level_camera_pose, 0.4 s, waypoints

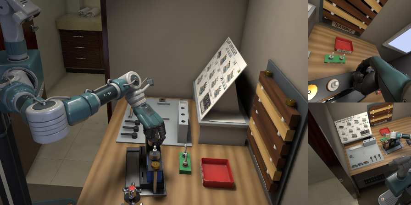R 11 597 836, 0 100 1, 78 1 -62, 32, tips 15 24 124, 25 69 126, 6 71 126, -9 41 58, -22 40 52. Base. Camera 750, 1 47 88, 100 -2 0
R503649459500600501578501438032t500500500i500500500m500500500r500500500l500500500 B500500500

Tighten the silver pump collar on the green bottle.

R502649458500600500578501438042t500495500i499506500m500504500r500499504l500500503
